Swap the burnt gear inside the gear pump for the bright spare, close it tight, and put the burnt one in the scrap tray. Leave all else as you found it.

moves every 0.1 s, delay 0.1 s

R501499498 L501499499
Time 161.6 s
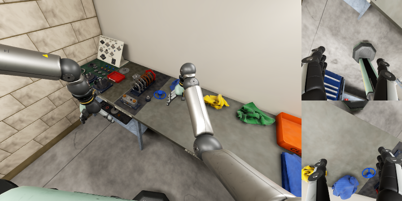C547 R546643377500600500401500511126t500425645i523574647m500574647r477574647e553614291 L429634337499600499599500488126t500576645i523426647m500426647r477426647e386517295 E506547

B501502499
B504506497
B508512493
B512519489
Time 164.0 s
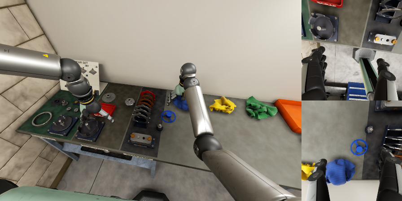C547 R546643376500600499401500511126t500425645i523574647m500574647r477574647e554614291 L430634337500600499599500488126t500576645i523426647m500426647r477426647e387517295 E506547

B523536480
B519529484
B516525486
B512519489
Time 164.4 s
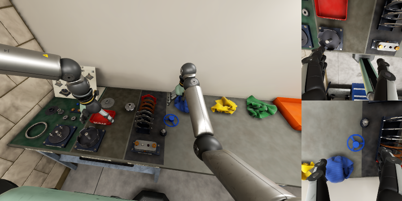C547 R546643376500600499401500511126t500425645i523574647m500574647r477574647e555614290 L430634337500600499599500488126t500576645i523426647m500426647r477426647e388517293 E506547

B507512493
hold
hold
hold
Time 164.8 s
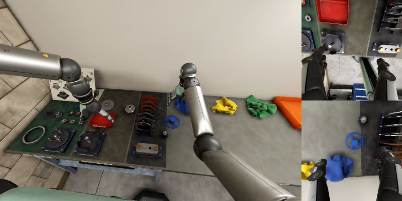C547 R546643376500600499401500511126t500425645i523574647m500574647r477574647e554614290 L430634337500600499599500488126t500576645i523426647m500426647r477426647e387517295 E506547

hold
hold
hold
hold
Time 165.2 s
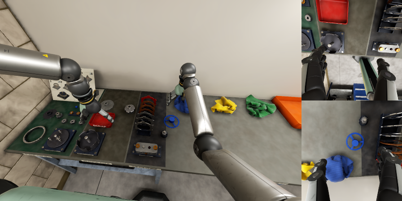C547 R546643377500600499401500511126t500425645i523574647m500574647r477574647e553614292 L429634338500600499599500488126t500576645i523426647m500426647r477426647e386517295 E506547

R501499499
hold
hold
hold
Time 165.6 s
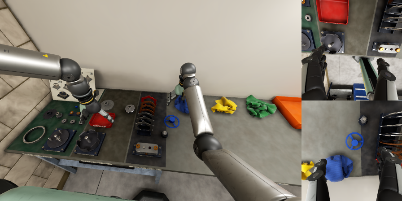C547 R546643377500600499401500511126t500425645i523574647m500574647r477574647e553614291 L429634337500600499599500488126t500576645i523426647m500426647r477426647e386517295 E506547

E509511
E527533
E545555
E549560
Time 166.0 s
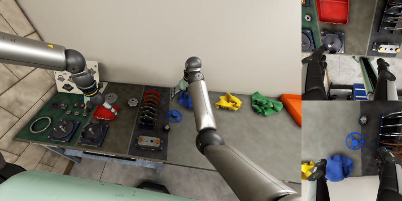C551 R555642374500600499401500517126t500425645i523574647m500574647r477574647e557612289 L436633342500600499598500482126t500576645i523426647m500426647r477426647e390516303 E510551

E537545
hold
hold
hold
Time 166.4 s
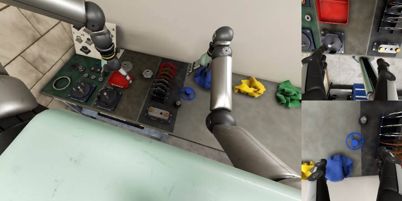C562 R576638367500600499405500532126t500425645i523574647m500574647r477574647e565609282 L454629353499600499595500467126t500576645i523426647m500426647r477426647e403512321 E519562

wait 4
Li500496498r500496498
Li500487494r500487494
Li500481490r500481490
Li500477485r500477485
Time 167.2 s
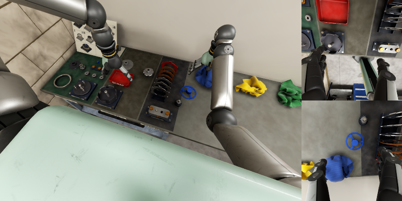C562 R576638366500600499405500532126t500425645i523574647m500574647r477574647e565609282 L454629353499600499594500467126t500576645i523422645m500426647r477422645e403512321 E519562

Li500482487r500482487
Li500489492r500489492
hold
hold
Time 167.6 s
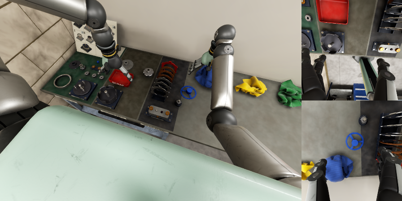C562 R576638366500600499405500532126t500425645i523574647m500574647r477574647e565609282 L454629353499600499594500467126t500576645i523398630m500426647r477398630e403512321 E519562

hold
L500499499i500499499r500499499
L497498499500499500500
L493498500501498500500
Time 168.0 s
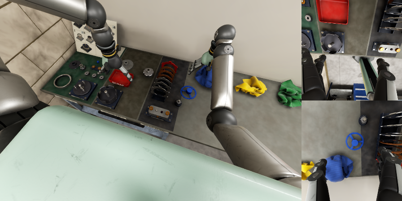C562 R576638366500600499405500532126t500425645i523574647m500574647r477574647e565609282 L453629353499600499595500468126t500576645i523398630m500426647r477398630e402512321 E519562

L489497502501498500500
L485496502501497500500
L482496503502495500500e490498492
L478496502502494500500
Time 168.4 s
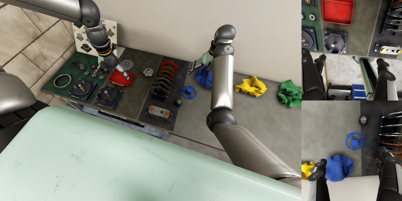C562 R576638366500600499405500532126t500425645i523574647m500574647r477574647e565609282 L447628355500600501596501473126t500576645i523398630m500426647r477398630e398512318 E519562

L476496502502494500500
L473496501502494500500e484502487
L471497500502493500500e482502485
L471499498502493499500e481505484
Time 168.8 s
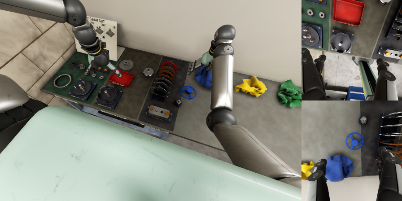C562 R576638366500600499405500532126t500425645i523574647m500574647r477574647e565609282 L437627356500600503598501480126t500576645i523398630m500426647r477398630e391513313 E519562

L471502495502492498500e478509481
L473504493501492498500
L475507491500492497500
L479509490500492496500
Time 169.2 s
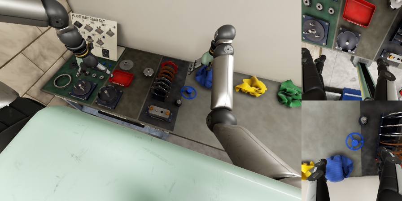C562 R576638366500600499405500532126t500425645i523574647m500574647r477574647e565609282 L424629354504600505600497494126t500576645i523398630m500426647r477398630e379519302 E519562

L483513487499491495500
L489516485499492495500
L495520484498493494500e484527486
L503522483498495493500e486532488
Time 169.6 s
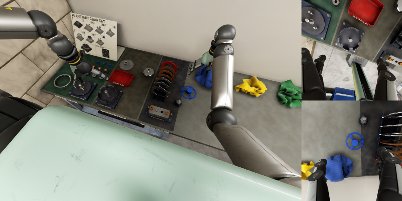C562 R577638367500600499405500532126t500425645i523574647m500574647r477574647e566609282 L419635350510599505599489504126t500576645i523398630m500426647r477398630e372527295 E519562

L510524482497496492500e487538490
L519525482497498492500e490544493
L527527482496500491500e494546498
L535526482496502491500
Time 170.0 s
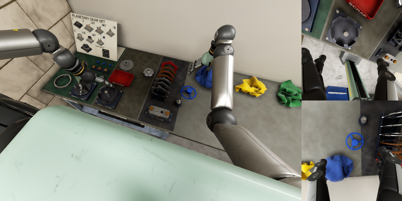C562 R577638367500600499405500532126t500425645i523574647m500574647r477574647e566609282 L425647343522597501597478510126t500576645i523398630m500426647r477398630e366541291 E519562

L542523483497504491500e503547505
L549521482497506491500e508548509
L557518484497509491500e514544517
L559515483497511492500e519540522
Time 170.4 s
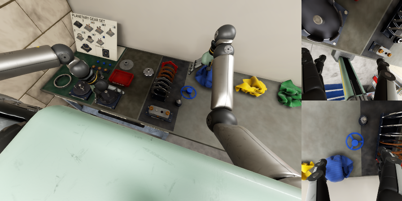C562 R577638367500600500405500532126t500425645i523574647m500574647r477574647e566609282 L447658335537593492593463503126t500576645i523398630m500426647r477398630e369565295 E519562

L557510484499512493500e523535524
L557507482499513494500e526530526
L557504482500515495500e530525530
R500499498 L554501483502516497500e533519532
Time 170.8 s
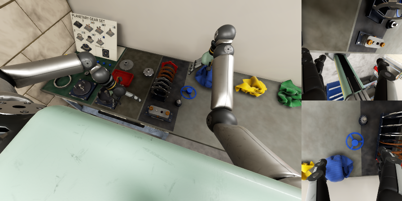C562 R577638367500600499405500532126t500425645i523574647m500574647r477574647e566609282 L469661329542589484589456488126t500576645i523398630m500426647r477398630e376576302 E519562

L549499483502517498500e534513532
L546498483503518499500e537509533
L540498484504518500500e537503532
L534497485505517501500e538497531
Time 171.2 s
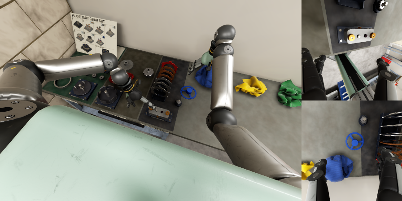C562 R576638366500600499405500532126t500425645i523574647m500574647r477574647e565609282 L489661322539589476582454464126t500576645i523398630m500426647r477398630e390582316 E519562

L529497487506517503500e538492530
L523497489507517504500e539488528
L518497492508517504500e537485525
L513498495508516505500e534482522
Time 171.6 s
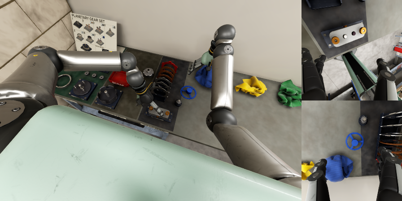C562 R576638366500600499405500532126t500425645i523574647m500574647r477574647e565609282 L500661317529593476571462441126t500576645i523398630m500426647r477398630e406579328 E519562

L509498497508515506500e534480520
L506498501509513506500e532479517
L503498503509512506500e528482513
L501497504508511506500e526481511
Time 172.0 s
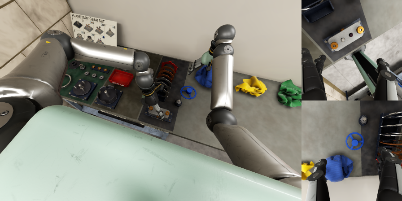C562 R576638366500600499405500532126t500425645i523574647m500574647r477574647e565609282 L503660318515598484557478421126t500576645i523398630m500426647r477398630e423569338 E519562

L499498506508510506500e524481509
L497498507507509506500e523482507
L497497507507508505500e519482506
L497497507506506504500e517485504
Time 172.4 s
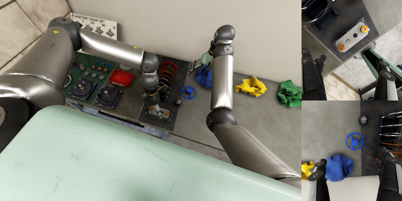C562 R576639366500600499405500532126t500425645i523574647m500574647r477574647e565609282 L502660321506599492548490413126t500576645i523398630m500426647r477398630e430563341 E519562

L497497506505505504500e514488503
L497497505504504503500e510490502
L498498504503503502500e508494501
L499498502502502502500e506496501
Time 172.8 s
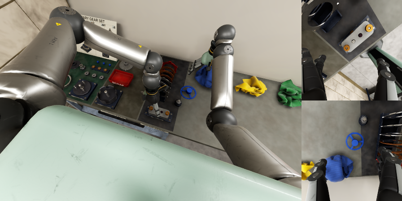C562 R576638366500600499405500532126t500425645i523574647m500574647r477574647e565609282 L500659324501600499542498409126t500576645i523398630m500426647r477398630e435556342 E519562

L499499500
hold
hold
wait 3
L500499498
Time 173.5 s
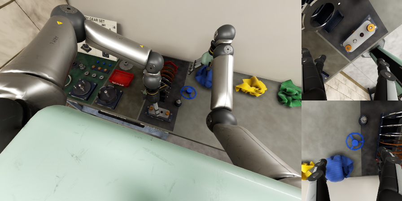C562 R576638366500600499405500532126t500425645i523574647m500574647r477574647e565609282 L500659325500600500541500409126t500576645i523398630m500426647r477398630e437556342 E519562

hold
L501498498
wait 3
R500499499
R498499499501498498500
